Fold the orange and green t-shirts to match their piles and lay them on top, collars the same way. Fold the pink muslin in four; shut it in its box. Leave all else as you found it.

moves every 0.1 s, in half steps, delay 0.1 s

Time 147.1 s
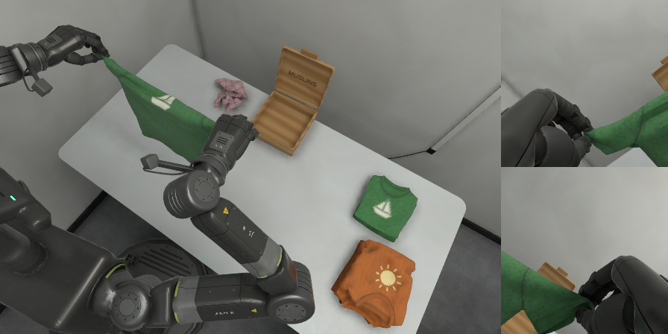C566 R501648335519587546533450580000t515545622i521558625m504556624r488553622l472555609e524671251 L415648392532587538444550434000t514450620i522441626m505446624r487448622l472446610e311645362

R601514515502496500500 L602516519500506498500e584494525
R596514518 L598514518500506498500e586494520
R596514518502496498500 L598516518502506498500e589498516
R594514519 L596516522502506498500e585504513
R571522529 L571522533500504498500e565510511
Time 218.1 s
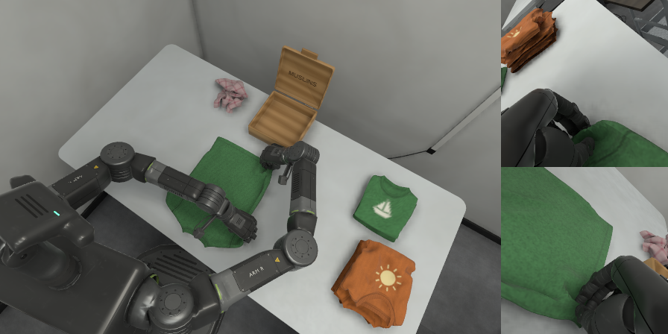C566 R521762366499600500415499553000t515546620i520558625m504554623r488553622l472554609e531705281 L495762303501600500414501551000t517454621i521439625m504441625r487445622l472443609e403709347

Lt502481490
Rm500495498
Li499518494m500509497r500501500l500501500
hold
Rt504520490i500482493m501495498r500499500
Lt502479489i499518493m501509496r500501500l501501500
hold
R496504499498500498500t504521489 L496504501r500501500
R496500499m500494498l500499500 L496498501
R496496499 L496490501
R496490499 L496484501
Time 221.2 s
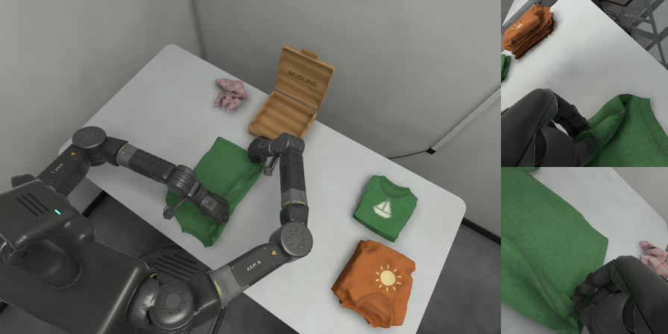C566 R510760372500600500415500553000t518548621i526556626m504551624r488548622l472551609e528705286 L472759316499600500414500551000t516454621i519439626m504442625r487447622l473445609e381707360

hold
hold
Rt500516492i494485493m500497498r500503500l500502500 L496498499500500498500t502484492i501516494m500506497r500498500l499498500
Rt498504499i495491497m500501500r500505500l500504500 Lt500497499i502509497m500503499r500496500l500496500
R496496499t497487503i496503499m500509501r500510500l500511500 L496498501t499514503i502498500m500494500r501492499l500492500
R494496501i498501499m500505501r500506500l499506500 L493498503t498511503i501501500m501499500r500495500l500495500
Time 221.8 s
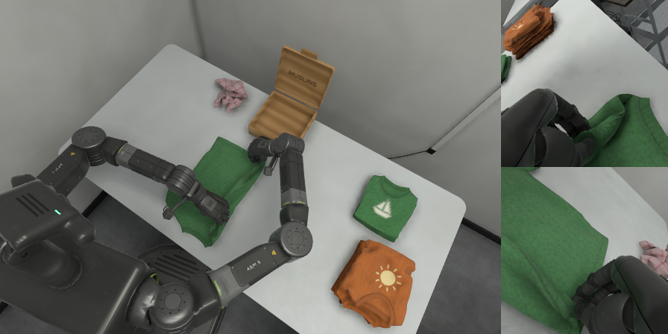C566 R510760372500600500415500553000t516548621i523557626m504553624r488552622l473553609e528705286 L472759316500600500414500551000t517456622i521440626m503442625r487445621l472442609e380707360

R489496504t499482503i497504499m500508501r500508500l500508500 L489498504t498517503i500495500m501493500r500491500l500492500
R487496505t500493501i499501500m500502500r500503500l500502500 L484496507t499506501i500499500m500499500r500497501l500497500
R484496507t500493500i500506500m500506500r500507500l500507500 L482496508t500507500i500494500m500494500r500493500l500493500
R486496507t500493500i500508500m500508500r500509500l500509500 L479496510t500505500i500493500m500494500r500493500l500493500
R482494508i500508500 L477494511i500494500
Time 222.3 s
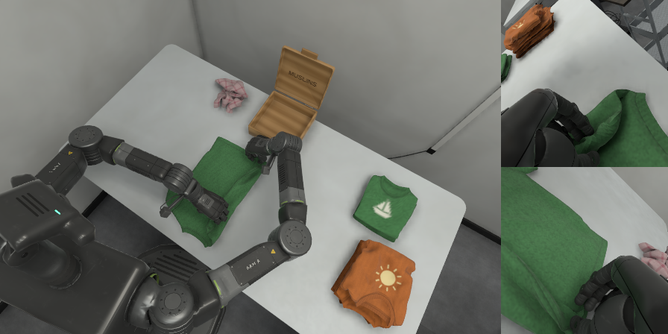C566 R507760373500600500415500553015t515531624i521562625m504562625r488562621l472564609e527705287 L469758318500600500414500551021t515472624i521436626m504435625r488435622l472433609e377707361

R480492508 L475494513
R477492509l500502500 L472492514
R477492511e493492513 L472492514
R475482513 L468482515
R475466513 L465468519
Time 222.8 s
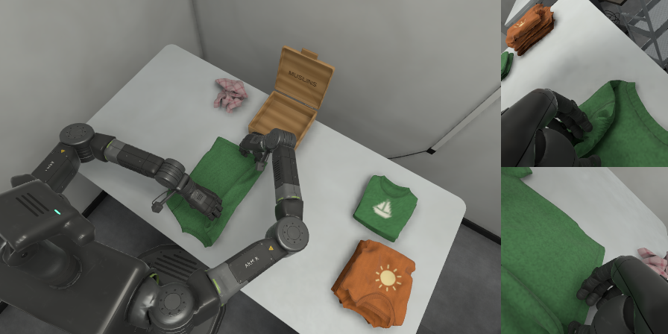C566 R502759376500600500415501553028t515525624i521568625m504568625r488569622l472571609e526704290 L463757322500600500414500551030t514475625i521431626m504431625r487430621l472428609e369706363

R472458514 L463460518e462470512
R470458514 L463458520
R461466520 L456468531
R449480527 L449484544
R441488536 L445494553
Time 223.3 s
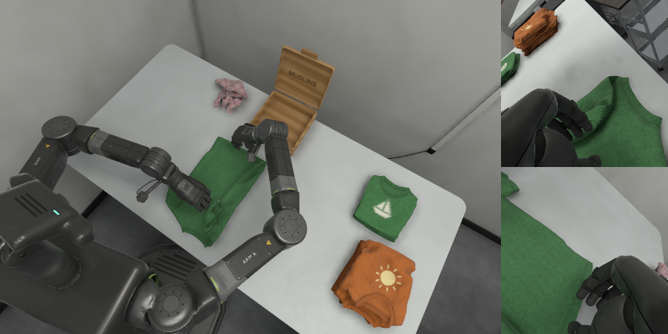C566 R494750381500600500415500553028t515525624i521568625m504568625r488569622l472571609e523700296 L453748328500600500414500551030t514475625i521431626m504431625r487430621l472428609e357700365

R439490535 L445494553500500500500
R439490533 L445494553
R439490533 L443494553
R439488535e460488540 L445494553
R441488534 L447494552e448488492
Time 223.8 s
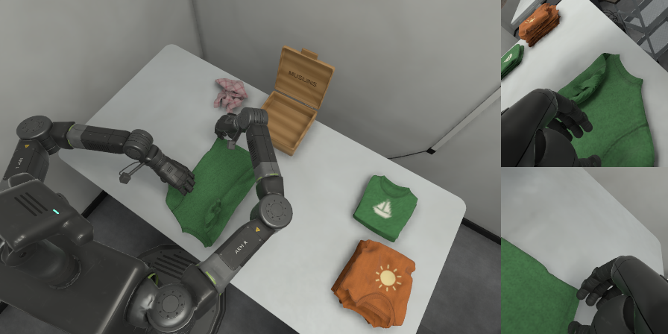C566 R478748391500600499415501553028t515525624i521568625m504568625r488569622l472571609e513699306 L438747343500600500414500551030t514475625i521431626m504431625r487430621l472428609e340699364

R460492522 L463494535
hold
R500498498 L498498500
hold
R500498498
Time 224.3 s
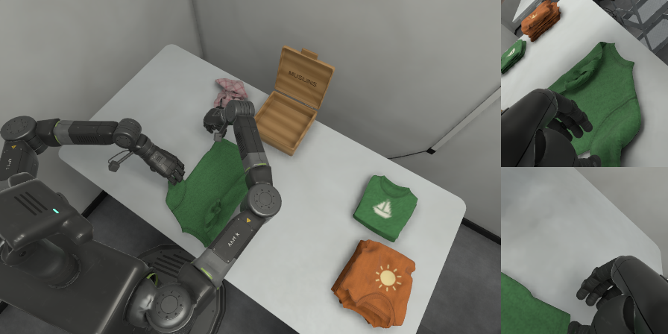C566 R472747395500600500415501553028t515525624i521568625m504568625r488569622l472571609e510698309 L432747349500600500414500551030t514475625i521431626m504431625r487430621l472428609e335698363

hold
L500498498
L503498497
hold
hold
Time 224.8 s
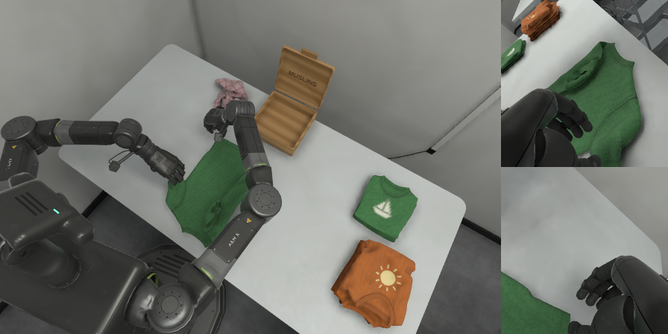C566 R472747395500600500415501553028t515525624i521568625m504568625r488569622l472571609e510698309 L432747349500600500414500551030t514475625i521431626m504431625r487430621l472428609e336698363

hold
L529492480506498510500t501504500i500497500m500497500r500497500l500497500
L558488460510498519500t501502500i500498500m500499500r500499500l500498500
L576484448513498524500t500507500i500493500m500494500r500494500l500493500
L576484448513496524500t500501500i500499500m500499500r500499500l500499500
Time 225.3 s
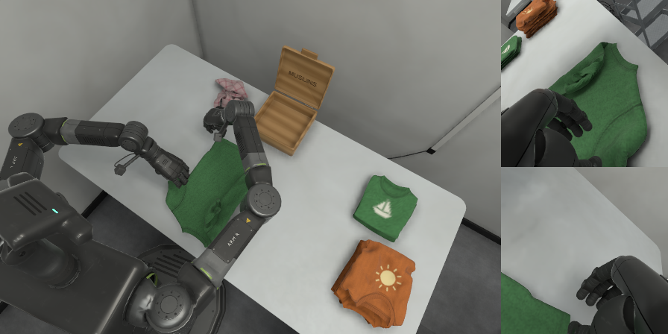C566 R472747395500600500415501553028t515525624i521568625m504568625r488569622l472571609e510698309 L440745344492600504414491550034t515478625i521429626m504429625r487428621l472426609e351694367

L574484447514496522500t500506500i500494500m500494500r500494500l500494500
L571484449514496522500t500501500i500499500m500499500r500499500l500499500e627460490
L571484449513498524500t500507500i500493500m500493500r500493500l500494500e630458480
L570486452514498522500t500509500i500492500m500491500r500492500l500492500
L556500460m500492500r500492500
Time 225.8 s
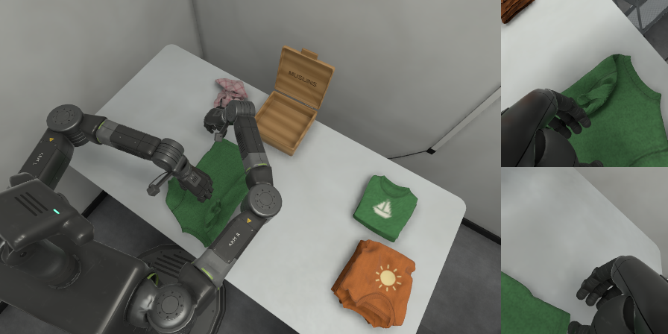C566 R472747395500600500415500553028t515525624i521568625m504568625r488569622l472571609e510698309 L458742332470594515417467545047t515484625i521422626m504422625r487421622l472419609e384685363

L542510469503500503500
L532518475
L530518476
L532518477
L530518476
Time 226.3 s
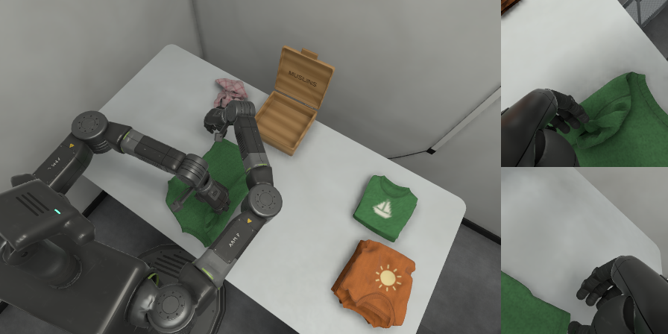C566 R472747395500600500415500553028t515525624i521568625m504568625r488569622l472571609e510698309 L469745324467593518418462544060t515491625i521416626m504416625r487415622l472413609e396687358

L518520486
L503522497
L496522501e497530497
L494522501e495536497
L494522501
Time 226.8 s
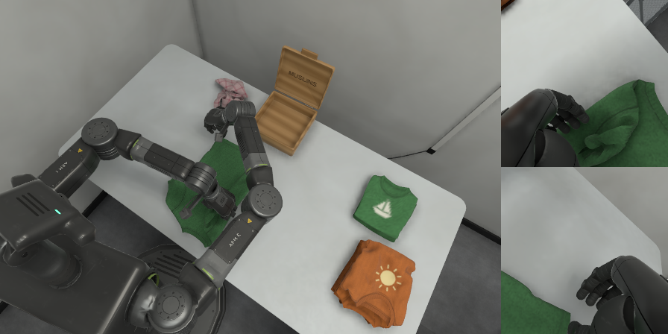C566 R472747395500600500415500553028t515525624i521568625m504568625r488569622l472571609e509698309 L472751322467593518418463544060t515491625i521416626m504416625r487415622l472413609e398693356

L493522503
L486512507
L479502510
L475498513
L472498514
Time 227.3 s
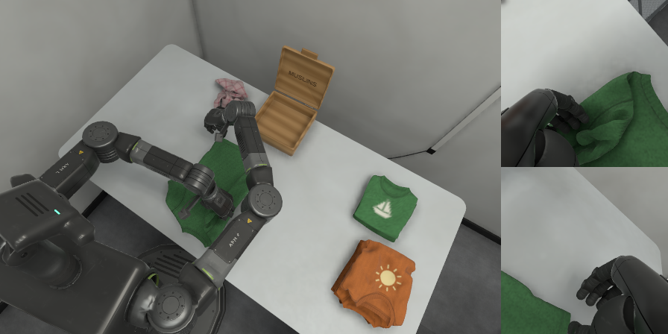C566 R472747395500600500415500553028t515525624i521568625m504568625r488569622l472571609e510698309 L469755324467593518418463544060t515491625i521416626m504416625r487415622l472413609e394695358

L472498514
L475498513
L474500515
L472500514
L470500514
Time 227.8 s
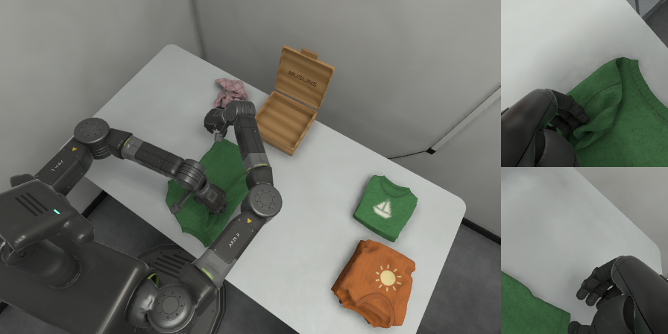C566 R472747395500600500415500553028t515525624i521568625m504568625r488569622l472571609e510698309 L463755328467593518418463544060t515491625i521416626m504416625r487415622l472413609e387696361

L470500514
L470500516
L470500516
L468500515
L468500513
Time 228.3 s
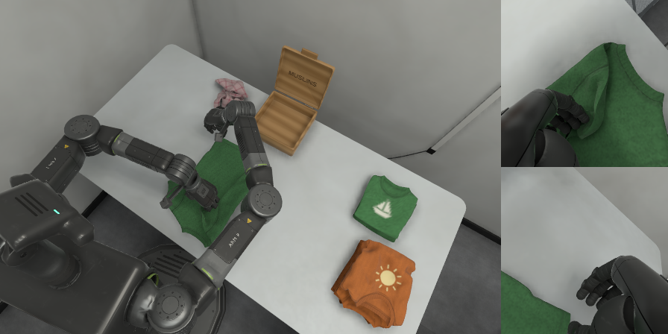C566 R472747395500600500415500553028t515525624i521568625m504568625r488569622l472571609e510698309 L455756332467593518418463544060t515491625i521416626m504416625r487415622l472413609e379696363

L470500516
L472500514e473494508
L473498512
L475496513
L479496512
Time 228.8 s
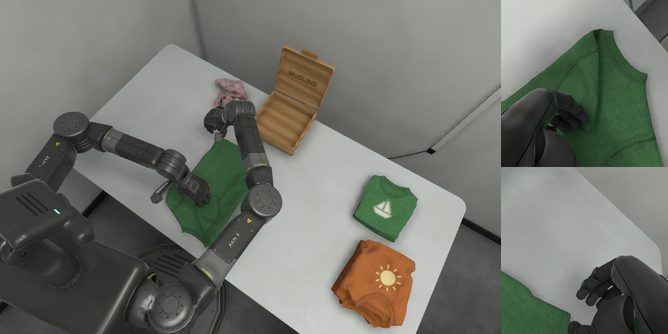C566 R472747395500600500415500553028t515525624i521568625m504568625r488569622l472571609e510698309 L448756336468593518418463544060t515491625i521416626m504416625r487415622l472413609e371695365

L479496512
L479496512
L477492511
L475478511
L473462512
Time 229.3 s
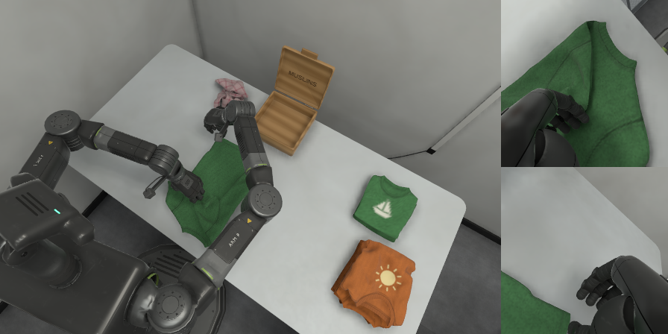C566 R472747395500600500415500553028t515525624i521568625m504568625r488569622l472571609e510698309 L442755339467593518418463544060t515491625i521416626m504416625r487415622l472413609e365694366

L473454512
L475456511
L484470509
hold
L498498500
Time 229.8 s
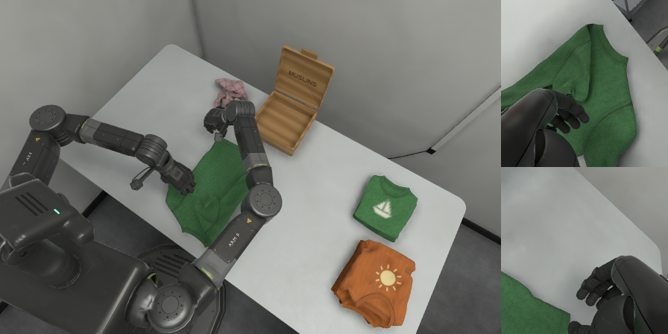C566 R472747395500600500415500553028t515525624i521568625m504568625r488569622l472571609e510698309 L437746342468593518418463544060t515491625i521416626m504416625r487415622l472413609e360690367

hold
hold
R498500498 L491502502497500493500t500499500r500503500l500503500
R498506498 L487506505493500486500t500493500i500503500m500502500r500506500l500506500
R498510500502498500500 L484508509490502481500t500498500i500502500r500502500l500501500
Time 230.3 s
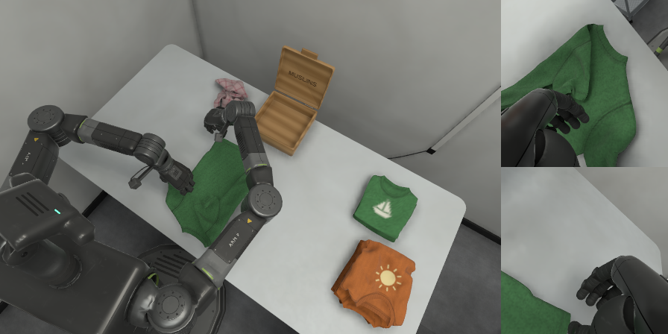C566 R472748395500600500415500553028t515525624i521568625m504568625r488569622l472571609e510699309 L436747343472595516417468545058t515489625i521417626m504416625r487418622l472416609e356691367

R498510500502496500500 L484508509490502481500t500496500i500505500m500505500r500505500l500504500
R498508498 L482508508490502481500t500496500i500505500m500505500r500504500l500504500
R498508498500498500500 L482508508490502481500i500505500m500505500r500505500
R498508498500498500500 L484510509490502481500t500496500i500505500m500505500r500505500l500504500e454518487
R498510498500496500500 L484510509489502483500t500496500i500506500m500505500r500505500l500504500
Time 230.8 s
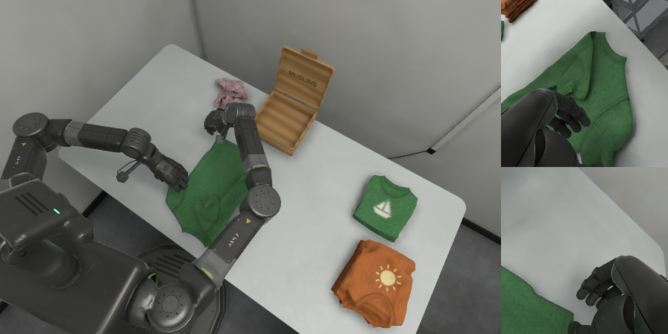C566 R472751395500600500414500551028t515525624i521568625m504568625r488569622l472571609e509700309 L432750345488599507414486549045t515483625i521424626m504423625r487424622l472422609e342697365

R498510498 L484510509489502483500t500496500i500506500m500505500r500505500l500505500
R498510498500498500500 L486510509489502483500t500495500m500505500
R498512498 L491516504494502488500t500494499i500504500m500502500
R500518498 L496522501t501488497i500507498m500503499
R500522498 L500526498t500499500i500500499m500501500
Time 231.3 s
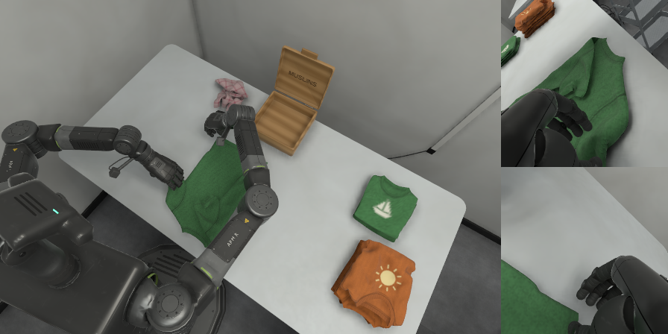C566 R471755395500600500413500549028t515525624i521568625m504568625r488569622l472571609e507702310 L430754347500600500414500551029t515475624i521432625m504429625r487429622l472427609e334702361

R500524498 L500528498500500500500i500498500
R500522498 L499528496
R500520498 L498524498
R498512498 L500514498
hold
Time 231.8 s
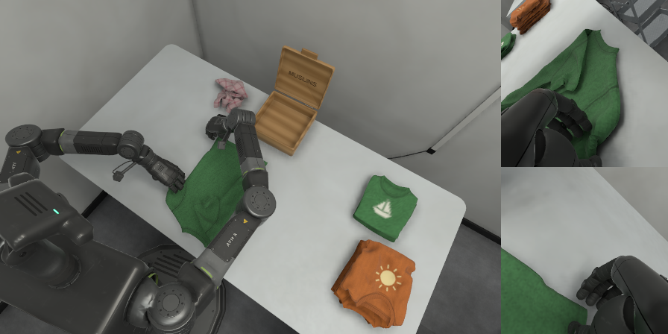C566 R471761395500600500413500550028t515525624i521568625m504568625r488569622l472571609e506705310 L430761347500600500414500551032t515476625i521430625m504430625r487429622l472427609e334706361

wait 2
R500498498
R500500498 L500502500
R500504498 L500504500
R498504498 L500506498
R498504498 L500504498
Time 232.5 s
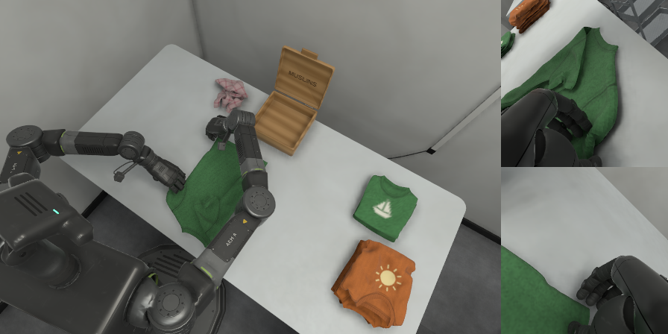C566 R471762395500600500413500549028t515525624i521568625m504568625r488569622l472571609e506706310 L430762347500600500414500551031t515476625i521430625m504430625r487429622l472427609e334706360

R500504498 L498504498
R500504498
R500506498
Lm499499501
L498504498
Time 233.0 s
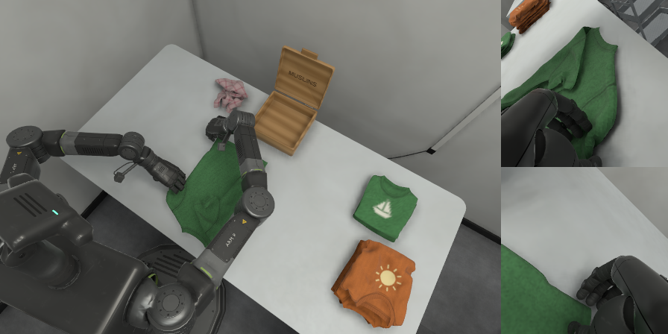C566 R471762395500600500413500550028t515525624i521568625m504568625r488569622l472571609e505706310 L430762347500600500414500551031t515476625i521430625m504431625r487429622l472427609e334706360

Lm499498501
Lm500498501
hold
L500504500i500499500
hold
Rt500502500i500498500m500498500r500498500l500498500 Lt500498500i500501501m500500501r500502500l500503500
R503506497t500505499r500494500l500494500 L500504498t500495499i500501500r500506500l500506500
R503504495t500503500m500498500r500498500l500498500 Lt500497500i500501500m500501501r500502500l500502500
R503504495t500504500i500499500r500495500l500495500 L503504497t500496499i500502499r500505500l501505500
R503504497t501511498i500494499m500497499 Lt501488497i500507499m500502500
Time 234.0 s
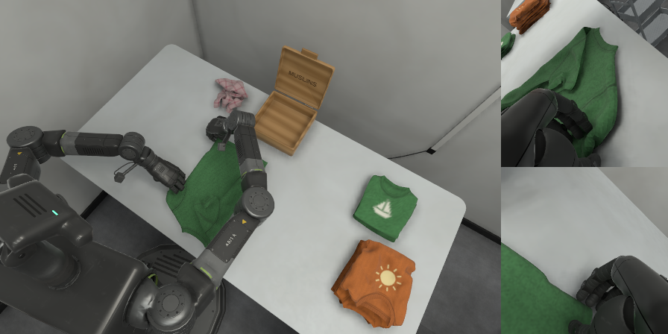C566 R472762395500600500413500549023t515528624i521566625m504566625r488565622l472567609e506706310 L430762347500600500414500551026t515473624i521432625m504432625r487433622l472431609e334707360

R505504497t502522493i500489497m500494498r500496500l500496500 L503504497t502477493i499512497m500504499r500504500
R505504495t503529489i500485495m501491497l500497500 Lt503472489i499515496m500506498l500502500
R503502495t503523490i499487495m501492497r500497500l500497500 L501502496t502478491i499513496m500506499r500503500l500503500
R503502495m500494498r500497500l500497500 L501502494i500511496m500505499r500503500l500503500
R503502495t502516492i499488496m500494498r500497500l500497500 L503504495i500513496m500505499r500503500l500503500
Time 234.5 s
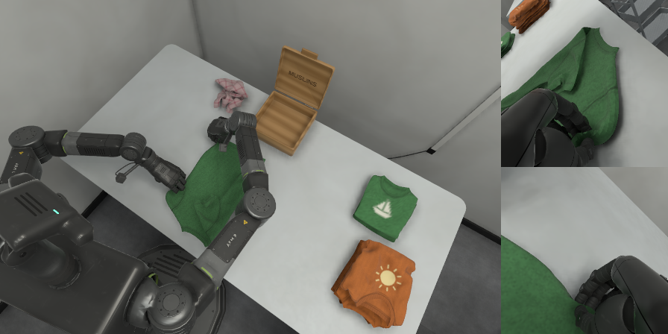C566 R473763394500600500413500549000t516545620i521559624m505560623r488560622l472562609e506706309 L431762346500600500414500551001t516455619i520440624m504438623r487438622l473436609e335707361

R505504495i500487496r500498500 Lt502484493i500514496m500506499r500503500l500503500
Rt503517492i500486495m500494498r500498500l500498500 L503504497t502484492l500503500
R505506495i500485495m500494498r500498500 L503504495t502483492i499515495m500506499r500503500l500503500
R508506494t502517492l500498500 Lt502481491m501506498
Rt502517491i499484494m501493498r500498500 L503506495i499515494r500502500l500502500
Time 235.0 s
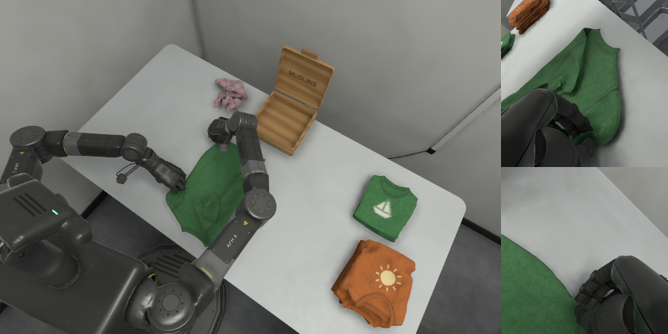C566 R473763394500600501413499550000t517546620i522560624m504558623r488556622l472559609e507707309 L432762346500600500414500551000t516456620i521441625m504441624r487442622l473440609e336707361

Rt502517491l500498500 Li499516494m501506498
Ri498483494 L501504496r500501500
Rm500494498r500499500 Lt502480490r500501500l500501500
R505508495500498498500l500499500 Lm500507498
Rt502518491m500493497r500499500 Lr500501500l500501500
